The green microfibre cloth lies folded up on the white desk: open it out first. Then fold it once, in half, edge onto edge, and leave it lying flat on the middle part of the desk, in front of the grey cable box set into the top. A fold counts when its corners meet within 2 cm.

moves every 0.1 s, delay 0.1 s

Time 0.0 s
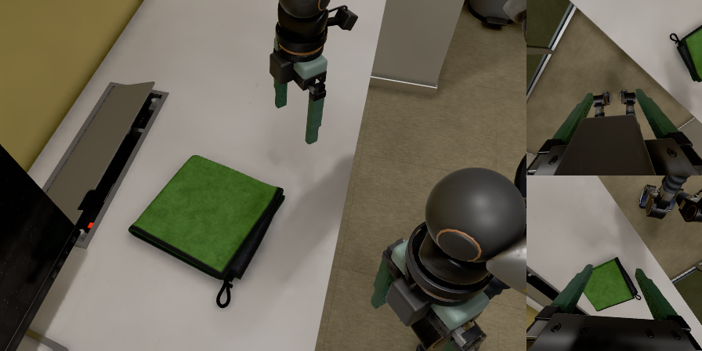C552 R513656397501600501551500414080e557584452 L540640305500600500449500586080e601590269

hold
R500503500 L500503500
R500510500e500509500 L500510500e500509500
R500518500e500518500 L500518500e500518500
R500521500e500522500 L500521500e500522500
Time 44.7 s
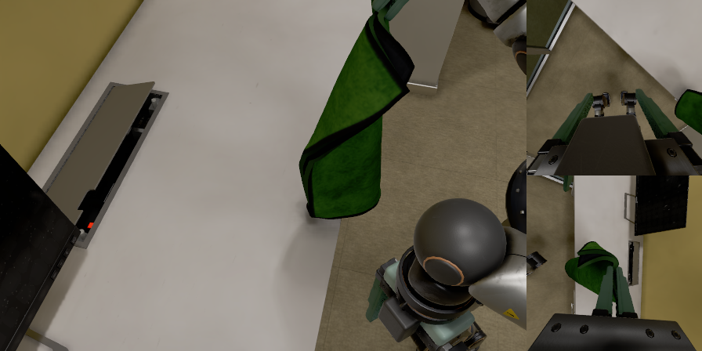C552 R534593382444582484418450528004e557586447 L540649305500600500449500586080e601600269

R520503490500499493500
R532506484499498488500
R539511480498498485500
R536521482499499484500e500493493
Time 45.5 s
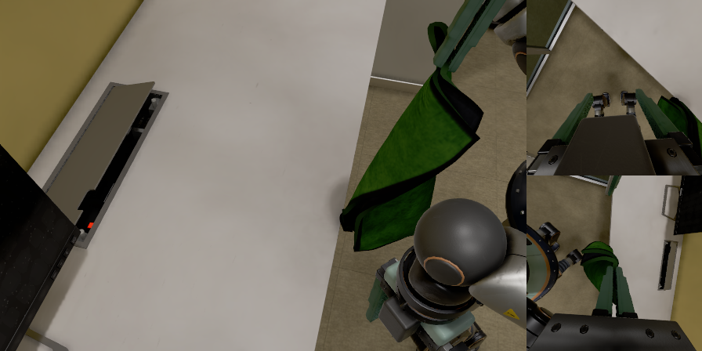C552 R554610372473595486406477525004e554585443 L540649305500600500449500586080e601600269

R497553499504500492500
R495553500504500492500e493519505
R490551502504500492500
R481544505504500494500
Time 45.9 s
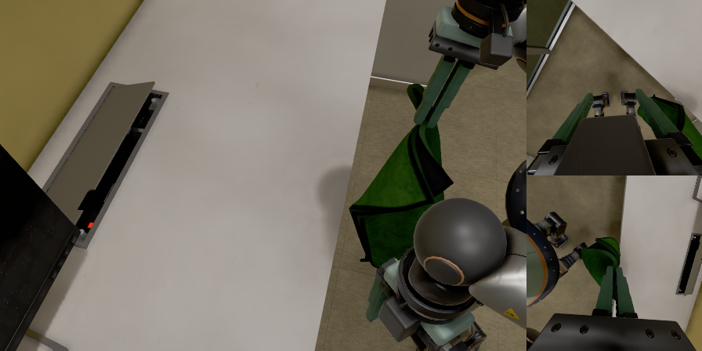C552 R553630372483598492404486524004e551591444 L540649305500600500449500586080e601600269

R472537507503500497500
R465525509502500502500
R461515511501500506500
R458507513501500507500
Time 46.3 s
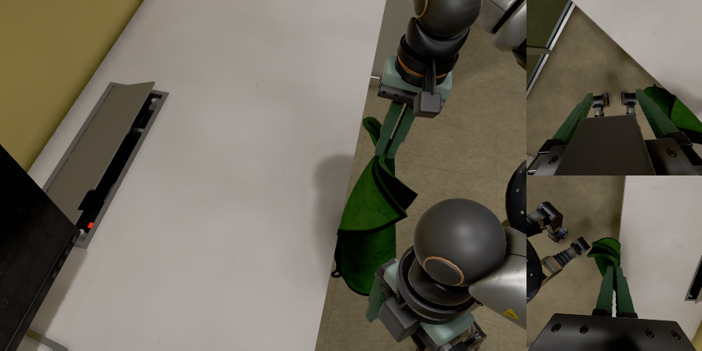C552 R542647374488599496403489524004e549600446 L540649305500600500449500586080e601600269

R457503513501501507500
R457501513501501507500
R460501512501500506500
R469501509501500505500
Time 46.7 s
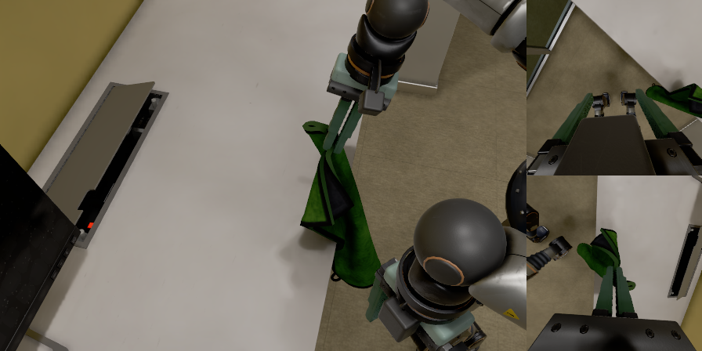C552 R524649379479598497405480524004e550605449 L540649305500600500449500586080e601600269

R480501505501500504500
R491499502e501497500
hold
R500499500
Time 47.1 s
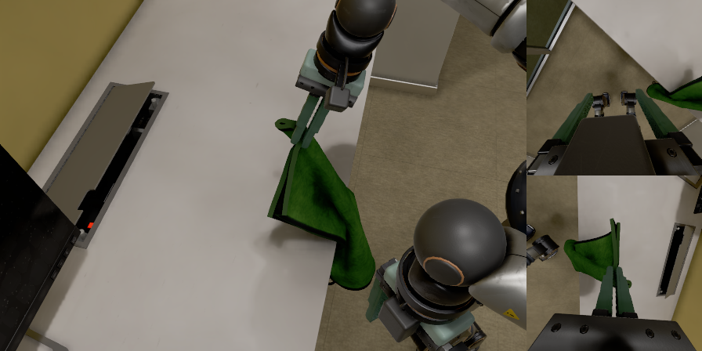C552 R514650382474597498406475524004e550605450 L540649305500600500449500586080e601600269

hold
hold
hold
hold
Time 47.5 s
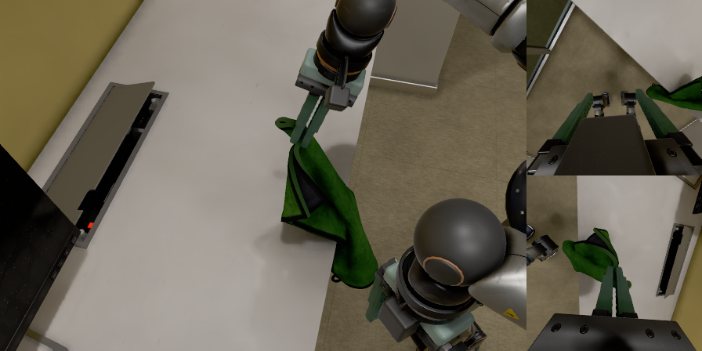C552 R514650382474596498406475524004e550605450 L540649305500600500449500586080e601600269

hold
hold
hold
hold
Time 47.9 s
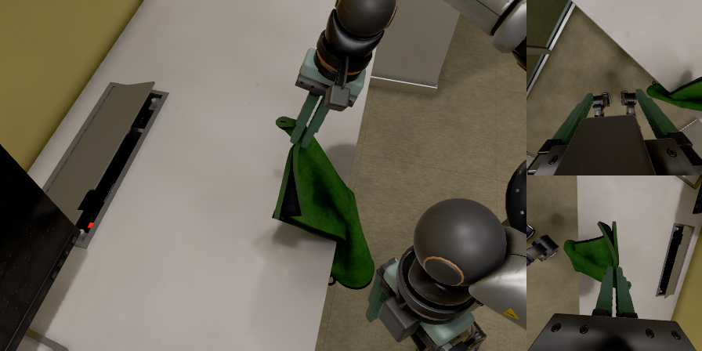C552 R514650382474596498406475524004e550605450 L540649305500600500449500586080e601600269

hold
hold
hold
hold
